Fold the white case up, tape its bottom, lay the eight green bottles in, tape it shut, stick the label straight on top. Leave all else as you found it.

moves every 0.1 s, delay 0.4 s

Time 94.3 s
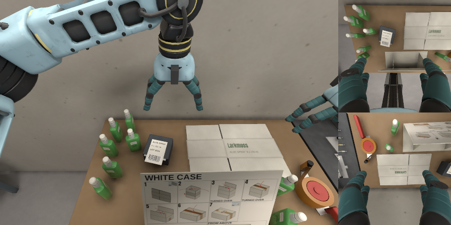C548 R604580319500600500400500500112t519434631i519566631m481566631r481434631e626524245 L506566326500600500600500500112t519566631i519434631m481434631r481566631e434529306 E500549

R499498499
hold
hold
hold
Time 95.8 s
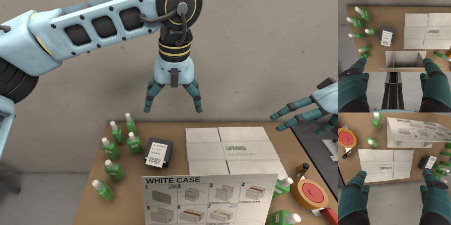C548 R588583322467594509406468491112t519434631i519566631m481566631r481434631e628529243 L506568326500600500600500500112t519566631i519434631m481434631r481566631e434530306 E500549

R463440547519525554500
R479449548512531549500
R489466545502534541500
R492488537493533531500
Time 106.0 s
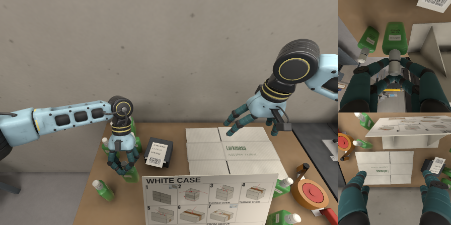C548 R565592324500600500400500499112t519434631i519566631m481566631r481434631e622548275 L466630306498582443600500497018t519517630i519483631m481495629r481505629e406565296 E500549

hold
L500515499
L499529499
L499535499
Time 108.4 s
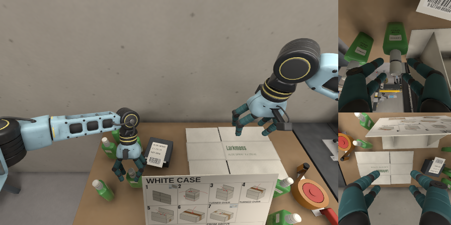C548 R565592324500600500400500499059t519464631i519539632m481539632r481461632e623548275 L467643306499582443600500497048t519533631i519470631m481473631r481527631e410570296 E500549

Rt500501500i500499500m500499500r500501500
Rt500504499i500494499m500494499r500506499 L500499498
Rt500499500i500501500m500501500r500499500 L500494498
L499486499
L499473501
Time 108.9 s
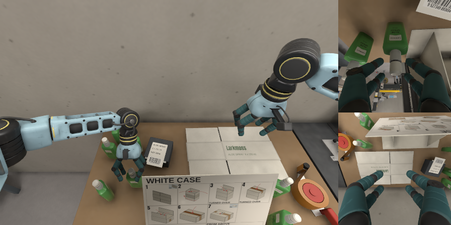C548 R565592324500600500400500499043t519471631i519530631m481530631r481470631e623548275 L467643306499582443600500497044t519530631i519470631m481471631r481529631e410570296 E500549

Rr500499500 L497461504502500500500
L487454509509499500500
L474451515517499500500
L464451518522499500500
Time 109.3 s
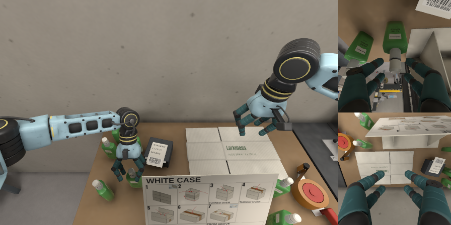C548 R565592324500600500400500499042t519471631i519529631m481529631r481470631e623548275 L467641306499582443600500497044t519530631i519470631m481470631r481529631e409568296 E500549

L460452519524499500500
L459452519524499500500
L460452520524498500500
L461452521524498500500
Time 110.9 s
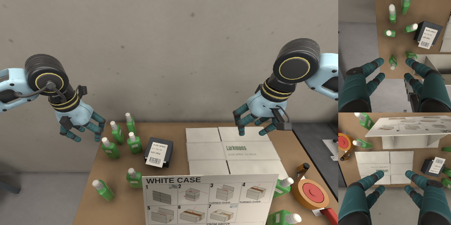C548 R565592324500600500400500499043t519471631i519530631m481530631r481470631e623548275 L440599323500600500600500501044t519530631i519470631m481470631r481529631e383549272 E500549

B499500501
B494502510
B484505526
B472508544
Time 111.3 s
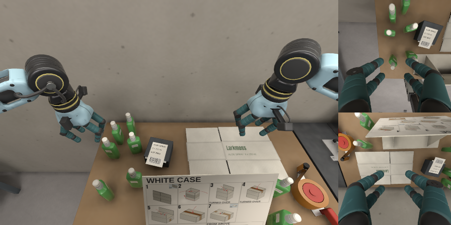C548 R566592324500600500400500499043t519471631i519530631m481530631r481470631e623548275 L440599323500600500600500501044t519530631i519470631m481470631r481529631e383549272 E500549

L496498494501500499500 B462510558
B456511566
B456511567
L501500499 B460510561
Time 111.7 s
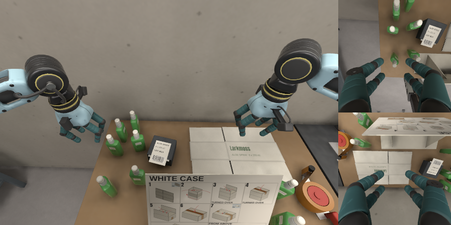C549 R565592323500600500400500499043t519471631i519530631m481530631r481470631e622548271 L440600322499600499600501501044t519530631i519470631m481470631r481529631e382548269 E500549

B468508549
B479505533
B492502516
B501501514
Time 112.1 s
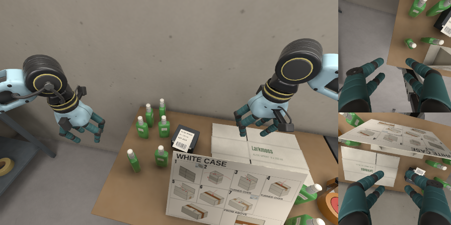C548 R566591324501600501400501499043t519471631i519530631m481530631r481470631e625548276 L441599323501600501600499501044t519530631i519470631m481470631r481529631e385549273 E500549

B505501526
B508502545
B510503559
B511503566
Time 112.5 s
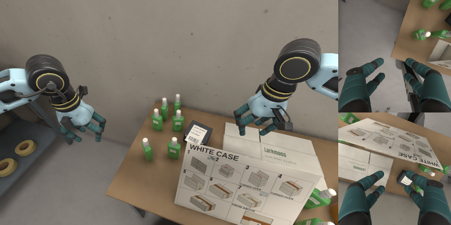C548 R566591325500600500400500499043t519471631i519530631m481530631r481470631e623548276 L441599324500600501600500501044t519530631i519470631m481470631r481529631e384549274 E500549

B510503566
B509503559
B507502545
B504501527
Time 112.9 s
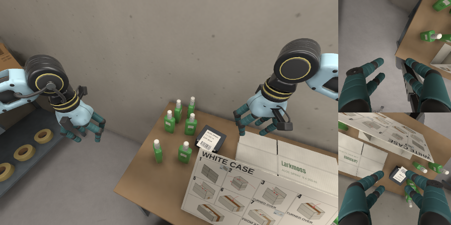C548 R565592324500600500400500499043t519471631i519530631m481530631r481470631e623548274 L440599323500600500600500501044t519530631i519470631m481470631r481529631e383549271 E500549

hold
hold
hold
hold
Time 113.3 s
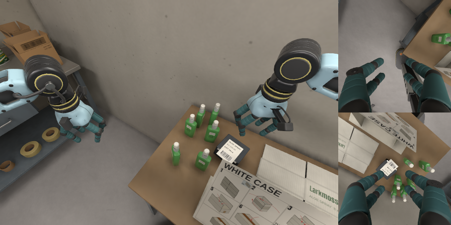C548 R566592324500600500400500499043t519471631i519530631m481530631r481470631e624548274 L441600323501600500600499501044t519530631i519470631m481470631r481529631e384549271 E500549

hold
hold
hold
hold
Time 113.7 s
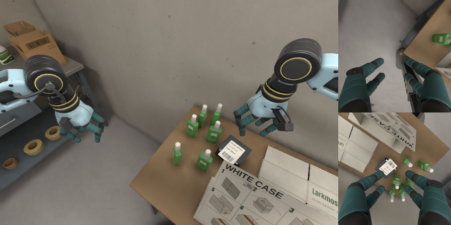C548 R565592324500600500400500499043t519471631i519530631m481530631r481470631e623548275 L440599323500600500600500501044t519530631i519470631m481470631r481529631e383549272 E500549

hold
R486510502501512495500
R472521506503523490500
R459531510505532487500
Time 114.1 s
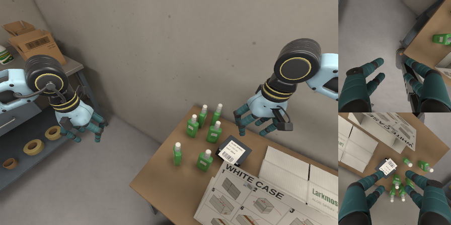C548 R566592324500600500400500499043t519471631i519530631m481530631r481470631e623548274 L440599323500600500600500501044t519530631i519470631m481470631r481529631e383549271 E500549

R454533511507535486500
R452535511509536486500
R450537510511537486500
R447540511513538486500e433513544
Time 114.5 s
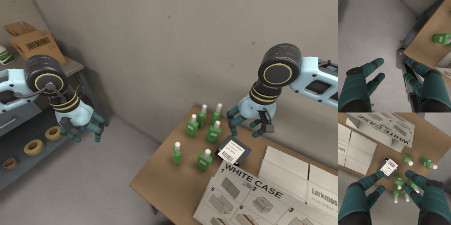C548 R558597326509600501403509520043t519471631i519530631m481530631r481470631e617550284 L440599323500600500600500501044t519530631i519470631m481470631r481529631e383549272 E500549

R445542511516539485500e422509540
R444543512519540485500e414506533
R444543513522539485500e409507523
R445542513524538485500e406515511
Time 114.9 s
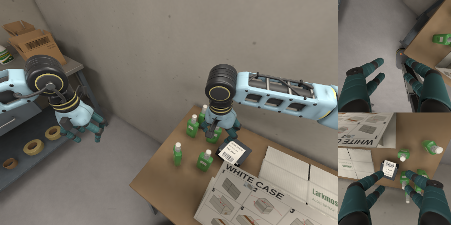C548 R545608330526597503420519556043t519471631i519530631m481530631r481470631e604553296 L441599323500600500600500501044t519530631i519470631m481470631r481529631e384549271 E500549

R450538512524535487500
R465526507518524491500
R483512502511512496500
R497503500
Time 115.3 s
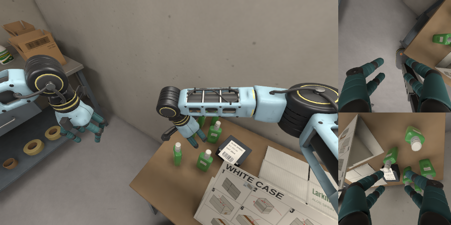C548 R524625335549587506464514592043t519471631i519530631m481530631r481470631e568557309 L441600323500600500600500501044t519530631i519470631m481470631r481529631e384549271 E500549

hold
hold
hold
hold
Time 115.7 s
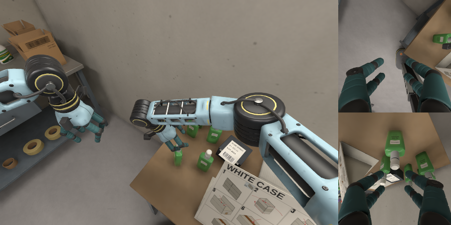C548 R515632337558581508486501599043t519471631i519530631m481530631r481470631e552562308 L441599323500600500600500501044t519530631i519470631m481470631r481529631e385549272 E500549

hold
R501500499
hold
hold
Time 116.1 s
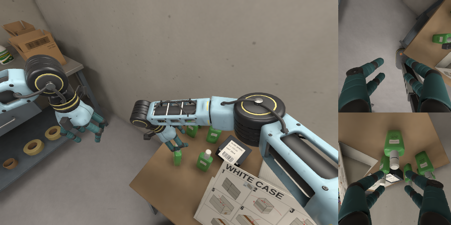C548 R515632337557582508486500599043t519471631i519530631m481530631r481470631e552562308 L441599323500600500600500501044t519530631i519470631m481470631r481529631e384549271 E500549

hold
hold
R500499499
R502509499
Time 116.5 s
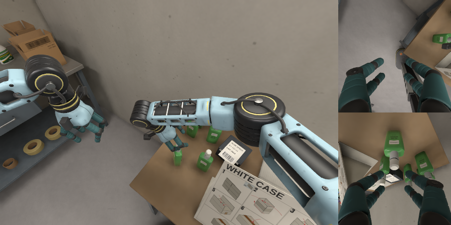C548 R515632338557582508486500599043t519471631i519530631m481530631r481470631e552562308 L441599323500600500600500501044t519530631i519470631m481470631r481529631e384549271 E500549

R506526499
R508535499
R507530499
R504517499
hold
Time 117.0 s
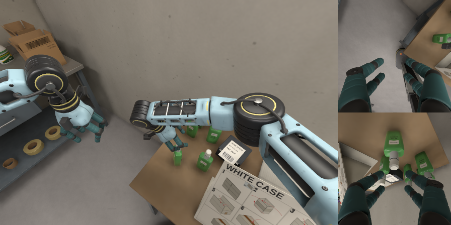C548 R515633338557582508486500599043t519471631i519530631m481530631r481470631e552564307 L441599323500600500600500501044t519530631i519470631m481470631r481529631e384549271 E500549

hold
R501500499
R501500499
hold
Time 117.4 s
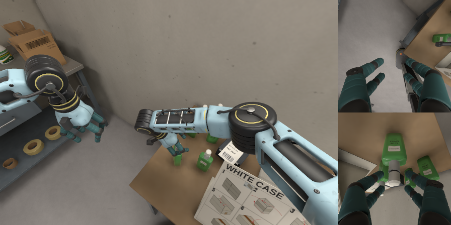C548 R517643338557582508486500599043t519471631i519530631m481530631r481470631e551568306 L441599323500600500600500501044t519530631i519470631m481470631r481529631e384549271 E500549

Rt500504500i500495500m500495500r500505500
R501499498
R500499498t500504500i500495500m500495500
Rt500504500i500495500m500495500r500505500
Rt500504500i500495500m500495500r500505500
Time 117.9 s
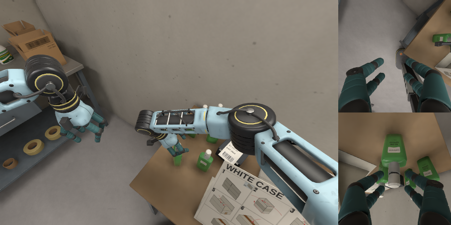C548 R517643338557582508486500599043t519471631i519530631m481530631r481470631e551569306 L441599323500600500600500501044t519530631i519470631m481470631r481529631e384549271 E500549

Rt500504500i500495500m500495500r500505500
Rt500504500i500495500m500495500r500505500
Rt500504500i500495500m500495500r500505500
Rt500504500i500495500m500495500r500504500
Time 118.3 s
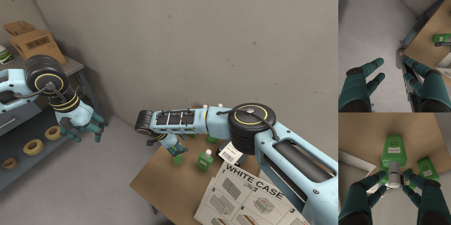C548 R516643338557582508486500599032t519476631i519524631m481524631r481476631e551569306 L441599323500600500600500501044t519530631i519470631m481470631r481529631e384549271 E500549

Rt500499500i500501500m500495500r500504500
Ri500501500m500495500r500504500
Rm500495500r500504500
Rm500495500r500504500
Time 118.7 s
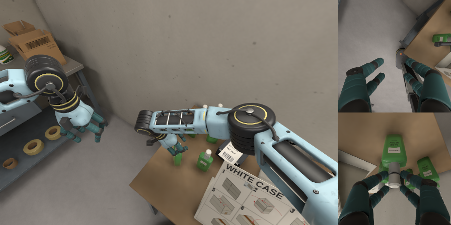C548 R516643338557582508486500599022t519481631i519519631m481518631r481482631e551569306 L441599323500600500600500501044t519530631i519470631m481470631r481529631e384549271 E500549

Rm500495500r500504500
Rm500495500r500504500
Rm500495500r500504500
Rm500496500r500504500
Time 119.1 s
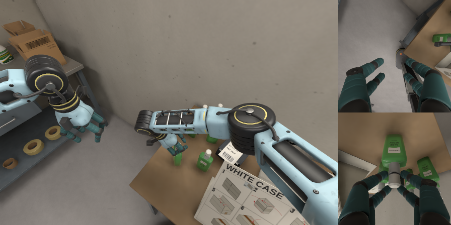C548 R516643338557582508486500599024t519479631i519520631m481512631r481486631e551569306 L441599323500600500600500501044t519530631i519470631m481470631r481529631e384549271 E500549

Rm500497500r500504500
Rr500505500
Rt500502500i500495499m500496499r500503499
Rt500506499i500490497m500491496r500508496
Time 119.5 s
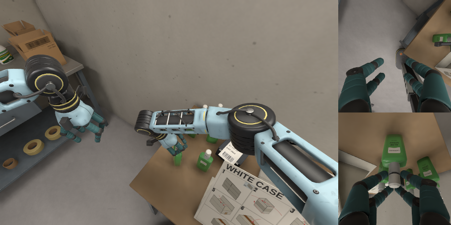C548 R516643338557582508486500599024t519479631i519520631m481507631r481490631e551569306 L441599323500600500600500501044t519530631i519470631m481470631r481529631e384549271 E500549

Rt500504500i500497500m500498499r500503499
Rt500502499i500497499m500495498r500505498
Rt500504498i500491497m500491495r500510496
R503500498t500506497i500487495m500487493r500513494
Ri500488496m500488494
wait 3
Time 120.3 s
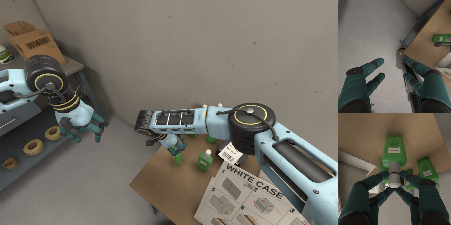C548 R516643338557582508486500599020t519481630i519517631m481505631r481493631e551569306 L441599323500600500600500501044t519530631i519470631m481470631r481529631e384549271 E500549

R501498499t500512496i500481492m500480489r500520489
R501497499t500519492i500471485m500471481r500529481
R501492499t500521491i500469483m500469478r500531479
R502487499
R502476498
R502464499e508478506
